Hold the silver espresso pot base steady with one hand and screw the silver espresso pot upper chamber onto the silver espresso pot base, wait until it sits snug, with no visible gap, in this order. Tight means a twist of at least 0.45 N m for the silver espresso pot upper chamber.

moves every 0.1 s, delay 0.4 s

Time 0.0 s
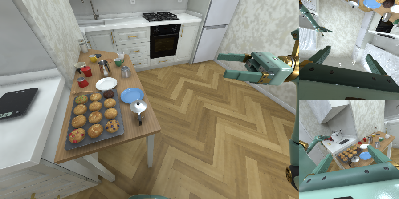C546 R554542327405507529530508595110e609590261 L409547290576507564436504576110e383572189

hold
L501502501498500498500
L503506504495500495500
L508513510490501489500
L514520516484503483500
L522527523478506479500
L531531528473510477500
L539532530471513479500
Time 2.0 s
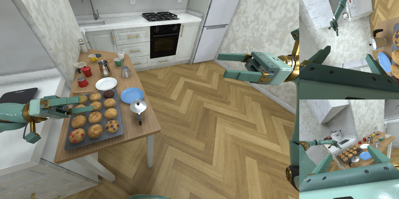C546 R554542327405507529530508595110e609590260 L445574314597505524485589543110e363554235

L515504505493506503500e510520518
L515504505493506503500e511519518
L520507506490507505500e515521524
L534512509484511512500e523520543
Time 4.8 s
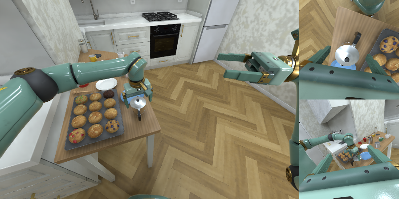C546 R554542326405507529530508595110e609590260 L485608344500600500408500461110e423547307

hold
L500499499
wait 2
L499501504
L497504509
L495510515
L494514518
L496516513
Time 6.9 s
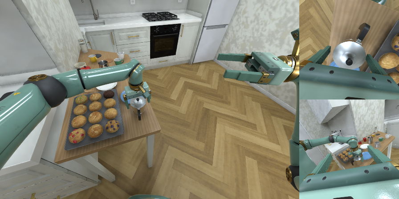C546 R554542326405507529530508595110e609590260 L483617352500600500408500461110e427552307

L500493500500499500490
L499485500500496500500
L499471499500484500500
L497459496500470500500
L492454488499461500500
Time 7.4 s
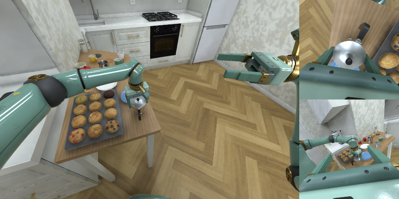C546 R554542326405507529530508595110e609590260 L483617352500600500408500461087e427552307

L485456479499457500500
L479461470500455500500
L475465465499455500500
L473467464499455500500
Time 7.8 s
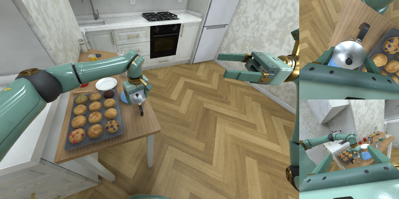C546 R554542326405507529530508595110e609590260 L482606351500600500420500440087e425547308

L474468464499455500500
L475470466499458500500
L478474469499462500500
L484481477499472500500
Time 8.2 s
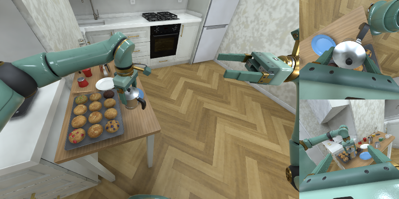C546 R554542326405507529530508595110e609590260 L474589340500600501474501403087e412541304

L490488486499483500500
L496493494499492500500
L499497498
L500499499
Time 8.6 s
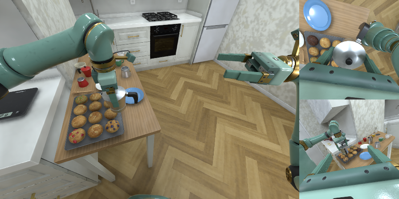C546 R554542326405507529530508595110e609590260 L464576325500600501536501407087e400539299

hold
hold
hold
B500498501
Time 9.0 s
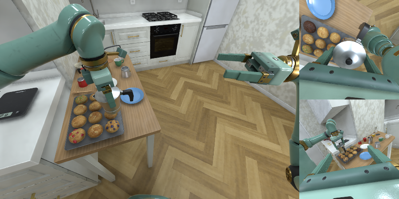C546 R554542326405507529530508595110e609590260 L461573322500600500550500414087e397538297

B502493503
B504485506
B506476508
B508468511
B510462514
B511455517
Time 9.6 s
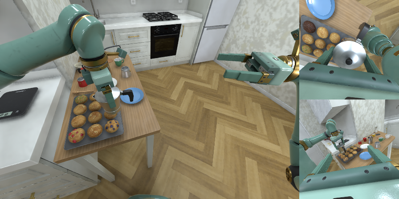C546 R554541327405507529530508595110e609590260 L462573322500600500550500414087e397538298

B513449520
B515444521
B516440522
B517436524
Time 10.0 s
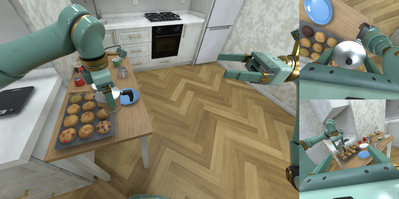C546 R554542326405507529530508595110e607590259 L461573322500600500550500414087e396538298

B517434525
B518433525
B518434525
B517434525
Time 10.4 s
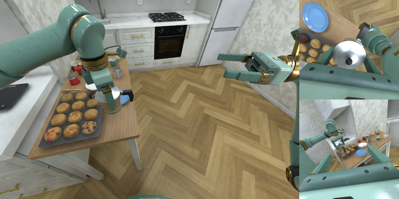C546 R554542326405507529530508595110e606590259 L461573322500600500550500414087e394538297

B516437524
B516439523
B515443521
B514448519
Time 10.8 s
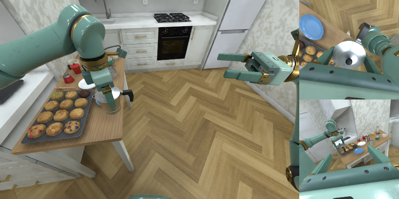C546 R554542326405507529530508595110e605590259 L461573322500600500550500414087e394538297

B512454517
B510461515
B508468512
B506475509
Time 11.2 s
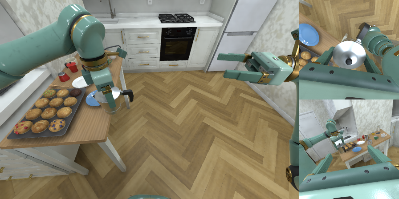C546 R554542326405507529530508595110e606590259 L461573322500600500550500414087e394538297

B504483507
B502491503
hold
B501500501
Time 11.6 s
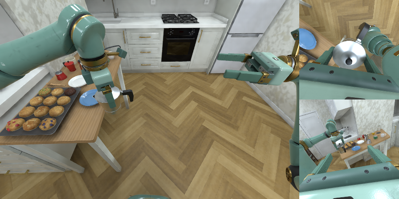C546 R554542326405507529530508595110e607590260 L461573322500600500550500414087e396538297

B503500502
B504499502
B505499503
B507498504
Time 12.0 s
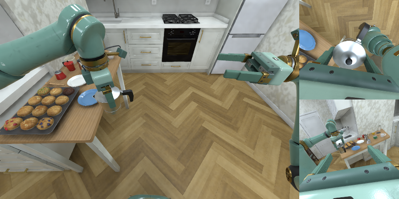C546 R554542326405507529530508595110e609590260 L461573322500600500550500414087e397538297

B508498505
B509498505
B511497506
B512496507
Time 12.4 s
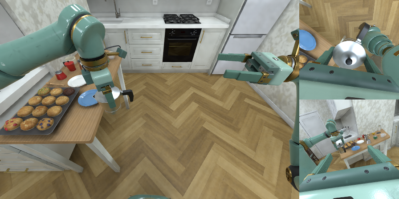C546 R554542326405507529530508595110e608590260 L461573322500600500550500414087e397538297

B513496508
B515496509
B516495509
B516495509
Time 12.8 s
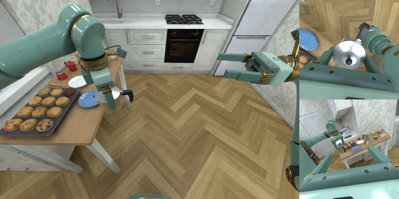C546 R554542326405507529530508595110e609590260 L461573322500600500550500414087e397538297

B517495510
B519494511
B520494512
B521494512
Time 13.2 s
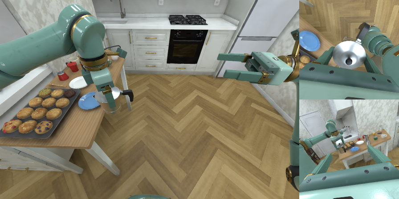C546 R554542326405507529530508595110e609590259 L461573322500600500550500414087e397538297

B522494513
B523494514
B523493514
B524493514
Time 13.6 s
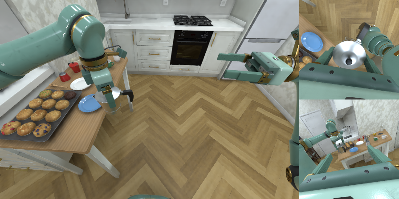C546 R554542326405507529530508595110e608590259 L461573322500600500550500414087e397538296

B525493514
B526492515
B526492516
B527492516
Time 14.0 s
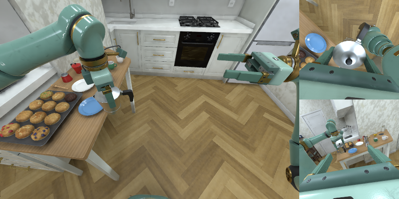C546 R554542326405507529530508595110e609590259 L461573322500600500550500414087e397538296

B528492516
B528492516
B528492516
B529492517
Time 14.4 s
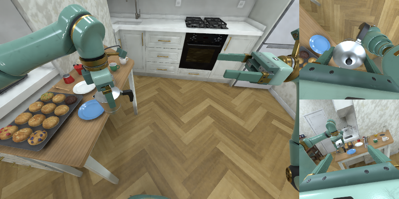C546 R554542326405507529530508595110e608590258 L461573322500600500550500414087e397538296

B529492517
B529492517
B530491517
B530491517
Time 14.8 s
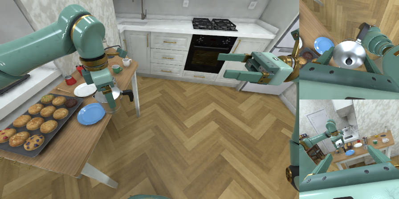C546 R554542326405507529530508595110e608590258 L461573322500600500550500414087e397538296

B529492517
B529492517
B529492517
B529492517
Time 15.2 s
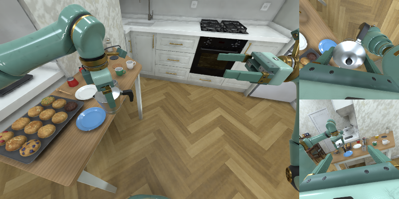C546 R554542326405507529530508595110e608590258 L461573322500600500550500414087e397538296

B529491517
B529491517
B528492517
B527492516
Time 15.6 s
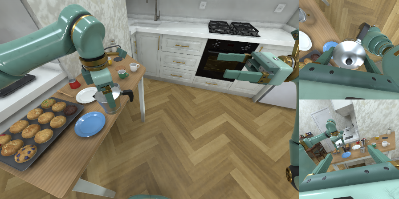C546 R554542326405507529530508595110e608590258 L461573322500600500550500414087e397538296

B527492516
B527493516
B526493515
B525492515
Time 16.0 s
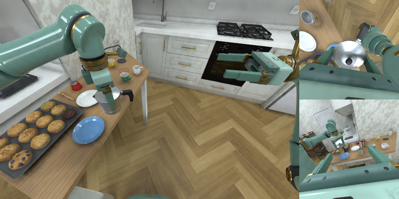C546 R554542326405507529530508595110e608590258 L461573322500600500550500414087e397538296

B525493514
B524493514
B523493514
B522494513
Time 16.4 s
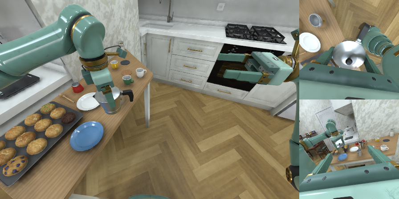C546 R554542326405507529530508595110e609590258 L461573322500600499550500414087e397538296

B521494512
B520494512
B520494511
B519494511
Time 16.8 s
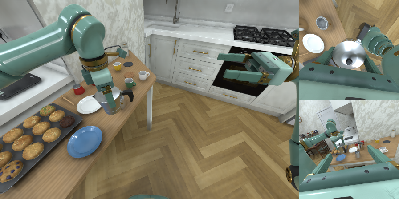C546 R554542326405507529530508595110e608590259 L461573322500600500550500414087e397538296

B517495510
B516496509
B515496509
B514496508
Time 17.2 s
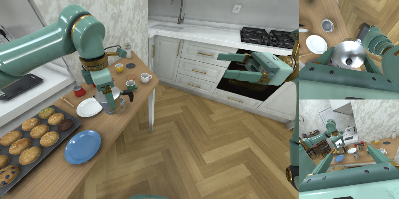C546 R554542326405507529530508595110e608590259 L461573322500600500550500414087e397538297

B513496507
B511496507
B510497506
B509497505
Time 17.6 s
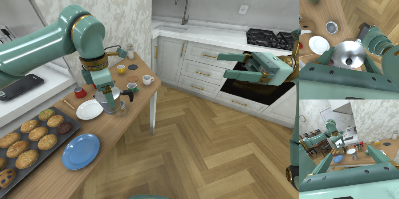C546 R554542326405507529530508595110e609590259 L461573322500600500550500414087e397538297

B507498504
B506498504
B505499503
B503499502
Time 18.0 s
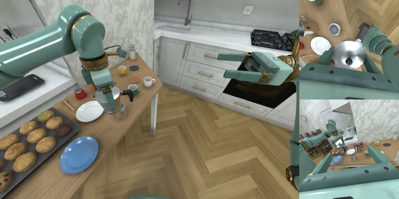C546 R554542326405507529530508595110e609590260 L461573322500600500550500414087e397538297

B502499501
hold
hold
hold
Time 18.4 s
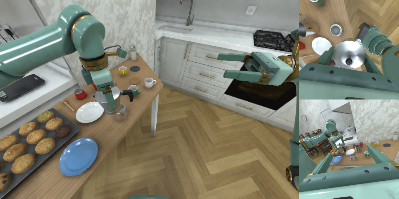C546 R554542326405507529530508595110e609590260 L461573322500600500550500414087e397538297

R495503500499501500500
R490509501498502500500
R481517502497503500500
R471525503496504499500
R462534504494506498500
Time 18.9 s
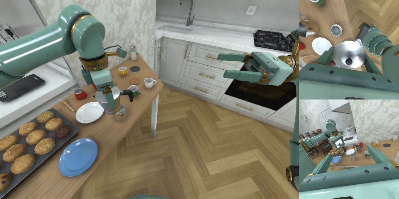C546 R554542326405507529530508595110e609590260 L461573322500600500550500414087e397538297

R457540505494507497500e477521491
R454542505494506496500e475520493
R452543505495505495500e476517495
R452544505496504494500e476514497
